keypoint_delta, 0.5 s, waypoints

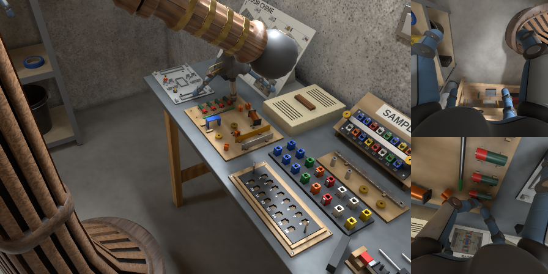R 106 760 1101, 9 100 0, 5 0 100, 12, tips 0 -16 179, 146 0 158, 0 15 179, -146 0 157. L -838 511 1305, 0 100 0, 98 0 -21, 195, tips 0 110 179, 110 0 179, 0 -110 179, -110 0 179. Base. Camera 788, 0 66 75, 100 0 0

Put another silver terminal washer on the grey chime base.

R500500500500501512499501488t500509500i500500500m500491500r500500500 L500500500500500500500500500 B500500500
